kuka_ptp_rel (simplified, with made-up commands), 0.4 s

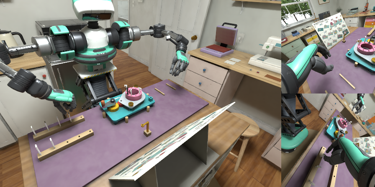R joints 114 79 -107 98 128 -79 -76, 422 -323 104, 0 -1 -100, -2 100 -1, 3, tips 15 34 125, 16 60 125, 6 43 74, -10 40 66, -21 39 59. L joints 117 78 -106 102 126 -44 -10, 519 253 177, 1 -47 -88, -88 41 -23, 31, tips 15 -24 124, 23 -69 125, 6 -70 125, -10 -40 66, -22 -39 60. Torso joints 227. Base. Camera 1005 -380 558, -64 52 -57, 61 79 4

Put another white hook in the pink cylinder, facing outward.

R: PTP_REL {A1 2.94, A2 -0.46, A3 -5.74, A4 -0.07, A5 0.78, A6 2.14, A7 -2.21}
